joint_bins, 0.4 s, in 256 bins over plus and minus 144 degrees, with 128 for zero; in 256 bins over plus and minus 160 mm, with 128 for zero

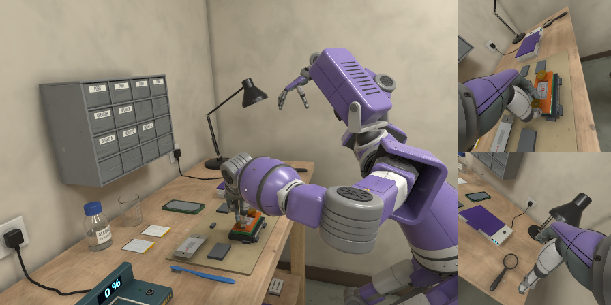R joints 65 126 -1 99 124 -78 7, 377 -423 313, 0 0 -100, 100 0 0, 96, tips 15 -12 123, 21 106 124, 4 106 125, -13 107 122. L joints 142 72 -101 112 115 -61 -28, 473 219 67, -1 0 -100, -43 90 1, 18, tips 15 -31 124, 23 -64 125, 6 -63 125, -10 -43 56. Torso joints 316. Base. Camera 248 986 497, 30 -92 -26, -96 -29 -8

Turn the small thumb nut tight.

128 128 128 128 128 128 128 255 128 128 128 128 128 128 128 128 128 128 128 128 121 115 134 110 141 104 86 8 128 128 128 128 128 128 128 128 128 128 128 128 128 128 128 128
